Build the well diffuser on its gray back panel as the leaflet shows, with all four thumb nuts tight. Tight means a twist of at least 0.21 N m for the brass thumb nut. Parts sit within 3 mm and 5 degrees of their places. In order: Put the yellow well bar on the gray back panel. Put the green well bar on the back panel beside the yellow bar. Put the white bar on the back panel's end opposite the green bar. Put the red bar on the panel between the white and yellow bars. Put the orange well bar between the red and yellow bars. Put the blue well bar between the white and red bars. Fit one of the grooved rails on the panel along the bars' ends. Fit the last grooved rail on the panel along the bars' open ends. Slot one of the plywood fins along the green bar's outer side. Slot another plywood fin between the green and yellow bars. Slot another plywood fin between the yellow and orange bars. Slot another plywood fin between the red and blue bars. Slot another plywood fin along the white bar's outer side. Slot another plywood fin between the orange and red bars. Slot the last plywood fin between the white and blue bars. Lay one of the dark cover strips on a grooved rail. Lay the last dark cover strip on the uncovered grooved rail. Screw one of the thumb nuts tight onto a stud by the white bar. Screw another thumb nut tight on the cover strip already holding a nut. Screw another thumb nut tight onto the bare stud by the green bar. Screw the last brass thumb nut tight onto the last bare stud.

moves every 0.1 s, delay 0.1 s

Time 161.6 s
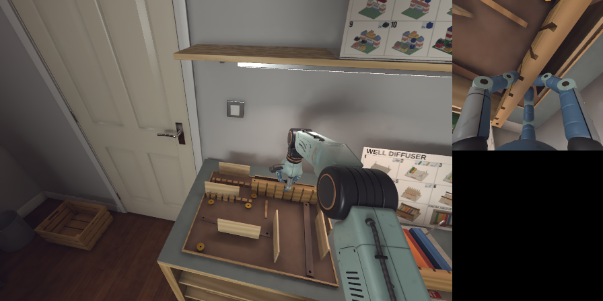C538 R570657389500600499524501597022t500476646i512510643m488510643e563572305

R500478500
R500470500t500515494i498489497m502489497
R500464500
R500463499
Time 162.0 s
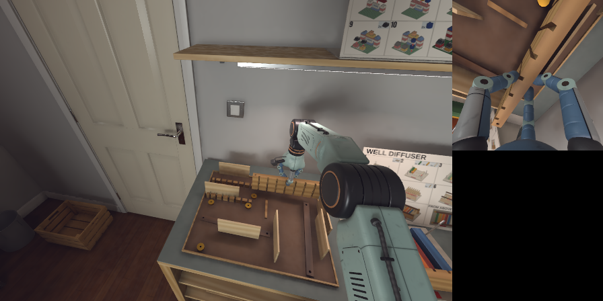C538 R570645389500600499524501597022t500475647i513509644m488510644e563568304

R503462498t500516493i500490497m501489497
R509464495
R525474488500499500500i500490497m500489497
R540484481500498500500
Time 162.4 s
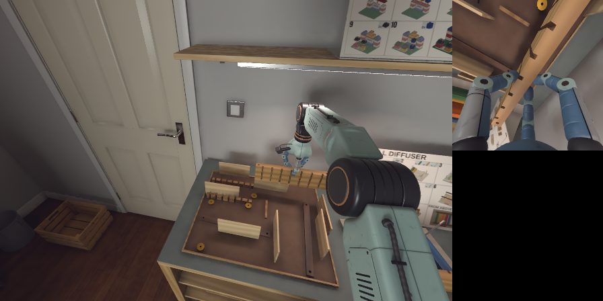C538 R575631386500600499524501597022t500475647i513509643m487509644e565562300

R548489478t500517492i501489498m499489498
R549492477499499500500
R548493477499498500500
R548493477500498500500
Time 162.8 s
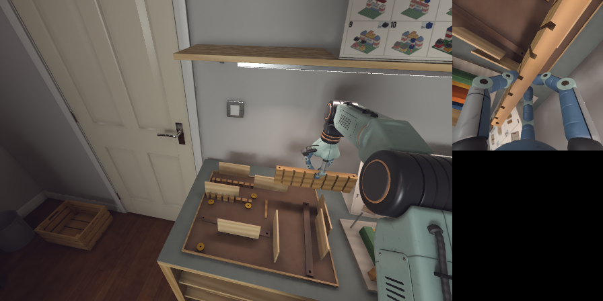C538 R599627375500600499521501598022t500474647i513508644m487509644e575554293

R548494477500498499500
R548494477
R548494477499499500500
R549494477500498500500
